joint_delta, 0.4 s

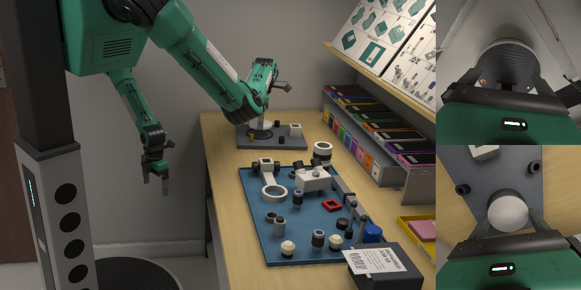R joints 38 13 -42 72 33 -95 82, 638 -132 872, -1 0 -100, -75 -66 1, 88. L joints 38 18 -115 88 32 -60 99, 269 47 652, 0 0 -100, 0 -100 0, 110. Torso joints 811. Base. Camera -518 -1132 1494, 62 66 -43, 73 -68 2

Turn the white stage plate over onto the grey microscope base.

R498492485459499546493490 L499500500498500501500500 T501 B500500500
